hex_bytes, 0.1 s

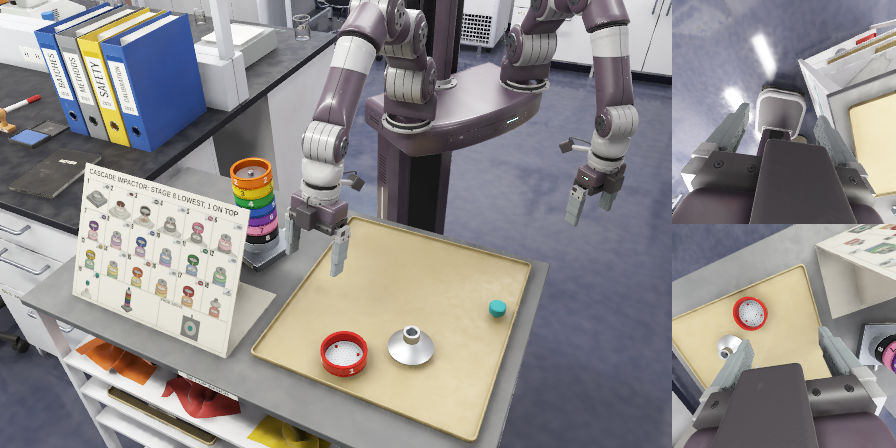R -67 681 762, -14 98 -17, -81 -1 59, 94. L 538 770 989, 0 100 0, -87 0 -49, 94. Base. Camera 877, -2 62 78, 100 4 0

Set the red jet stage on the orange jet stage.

8357358B38077F17AF006800800800800800800000800800800
